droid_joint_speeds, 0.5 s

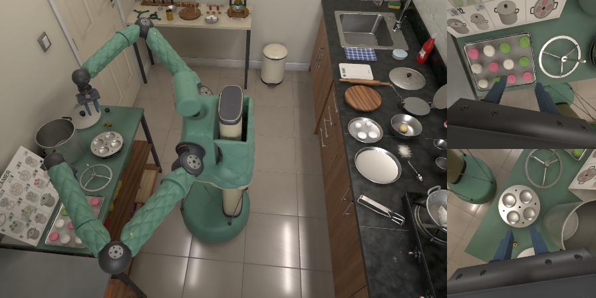R joints 127 40 -108 112 -54 75 -70, 658 -67 1035, -5 23 -97, 71 69 13, 34. L joints 126 70 -108 120 104 -93 25, 633 384 992, 12 -2 -99, -41 -91 -3, 58. Torso joints 453. Base. Camera -198 1069 2274, 7 -60 -80, -100 -9 -2

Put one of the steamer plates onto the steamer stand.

[0.02, 0.02, -0.25, 0.25, -0.18, -0.64, 1.19, 0.69, -0.24, 0.05, -0.15, -0.10, -0.15, 0.11, -0.73, 0.47, -0.002, 0.000, 0.000, 0.002]
